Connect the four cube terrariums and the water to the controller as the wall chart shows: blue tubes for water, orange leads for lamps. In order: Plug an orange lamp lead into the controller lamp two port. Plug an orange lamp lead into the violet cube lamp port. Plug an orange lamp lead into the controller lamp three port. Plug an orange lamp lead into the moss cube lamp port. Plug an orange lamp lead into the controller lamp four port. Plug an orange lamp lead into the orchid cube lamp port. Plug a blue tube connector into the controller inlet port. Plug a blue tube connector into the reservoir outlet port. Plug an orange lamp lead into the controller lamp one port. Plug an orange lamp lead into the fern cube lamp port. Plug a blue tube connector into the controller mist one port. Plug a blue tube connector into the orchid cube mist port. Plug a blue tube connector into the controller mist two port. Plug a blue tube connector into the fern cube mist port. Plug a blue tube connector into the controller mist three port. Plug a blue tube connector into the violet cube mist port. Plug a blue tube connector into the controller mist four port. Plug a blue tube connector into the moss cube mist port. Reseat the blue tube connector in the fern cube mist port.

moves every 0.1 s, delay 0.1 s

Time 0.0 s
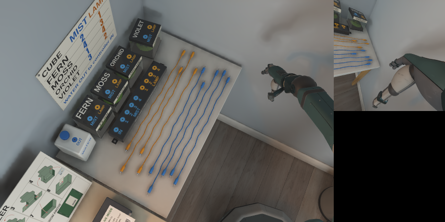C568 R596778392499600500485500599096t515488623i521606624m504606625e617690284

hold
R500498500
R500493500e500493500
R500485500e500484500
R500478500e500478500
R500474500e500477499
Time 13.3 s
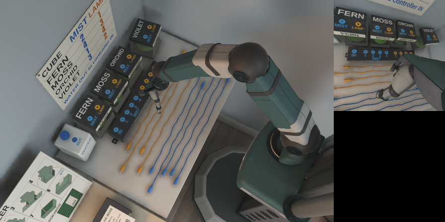C568 R486796379514585450462552577041t515504625i516576608m506544575e545672355

R513517537500479496500t500511484i500495500
R512515534500480496500t500510488i500496500
R510513529500482497500t501509494
R508510522500486498500t501510498i500498500
R506507515500491499500t500502499i500498499m500500499
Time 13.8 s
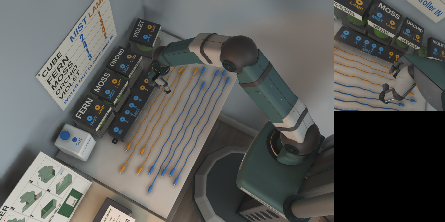C568 R492804398538583460441555559022t516519607i517567608m506544575e543682367

R503503508500495499500t500504498i501492497m500500497
R501501503t501502500i500499500m500499500
R500500501500499500500m500500501
Rt501501500i500501500m500500501
Rt500502500i499502500m500500501
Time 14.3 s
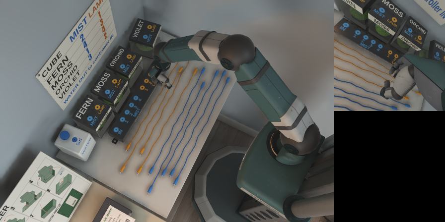C568 R494806402543583464437556553013t517526606i518565607m506543574e542684370

Rt500501500i500501500
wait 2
R501500503504498504500
R502501506508496509500
R503501509513494513500
R503502511516492515500
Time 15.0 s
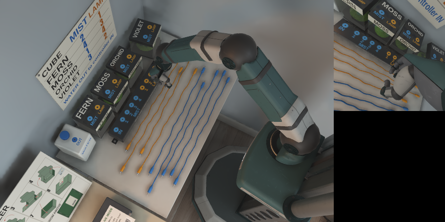C568 R494806404539587470432549554012t517527606i518566607m506543575e544682369

R503503512518492516500
R503503512519492515500
R504503511519493515500
R504503511520493514500
R504504512521493513500
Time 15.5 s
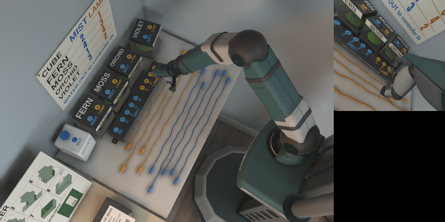C568 R495808411514599503415510552012t517527606i518566607m506543575e548677368

R503505512521494513500
R503505512521495513500
R503505512522495512500
R503506512523496511500
R503506512523497511500
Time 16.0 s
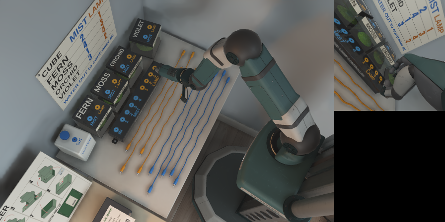C568 R495810418489591540412472539012t517527606i518566607m506543575e546684373

R502506511521498510500
R502506510519498508500
R501505508515499506500
R501504506511500505500
R500502504506500503500
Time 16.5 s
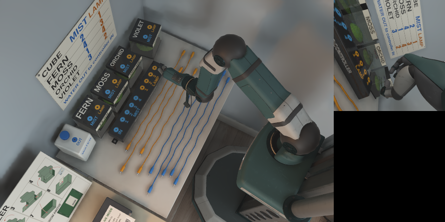C568 R496812425474569567418447522012t517527606i518566607m506543575e541700380

R500501502503500501500
hold
hold
R500500500
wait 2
R506503505499501494500
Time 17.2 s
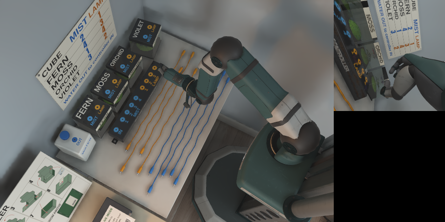C568 R496812426472564571419444518012t517527606i518566607m506543575e540704382

R512506512498501487500
R518508519497501481500
R523510522496501477500
R525513524494500475500
R525516525493499475500
